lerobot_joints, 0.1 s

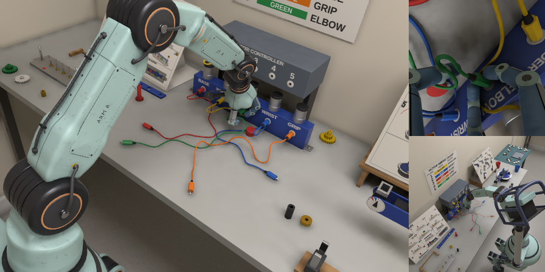R joints 7 22 94 18 28 -31, 606 -38 38, 42 8 -90, 89 16 43, 28, tips 0 -32 141, 16 9 144, -16 3 142. Torso joints 118. Base. Camera -253 -500 729, 63 44 -64, 62 -78 8
{"j1.pos": 6.5, "j2.pos": 22.4, "j3.pos": 94.0, "j4.pos": 17.9, "j5.pos": 28.2, "j6.pos": -30.6, "grip.pos": 20, "thumb_x.pos": 0.0, "thumb_y.pos": -31.6, "thumb_z.pos": 141.4, "index_x.pos": 16.0, "index_y.pos": 9.0, "index_z.pos": 143.8, "middle_x.pos": -15.6, "middle_y.pos": 2.9, "middle_z.pos": 142.3, "t1.pos": 117.8, "forward.pos": 0.0, "left.pos": 0.0, "turn_left.pos": 0.0}

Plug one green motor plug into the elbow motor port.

{"j1.pos": 6.4, "j2.pos": 22.8, "j3.pos": 93.4, "j4.pos": 17.8, "j5.pos": 28.6, "j6.pos": -30.6, "grip.pos": 24, "thumb_x.pos": 0.0, "thumb_y.pos": -39.4, "thumb_z.pos": 146.2, "index_x.pos": 12.0, "index_y.pos": 7.9, "index_z.pos": 145.1, "middle_x.pos": -17.7, "middle_y.pos": 10.2, "middle_z.pos": 145.6, "t1.pos": 117.7, "forward.pos": 0.0, "left.pos": 0.0, "turn_left.pos": 0.0}
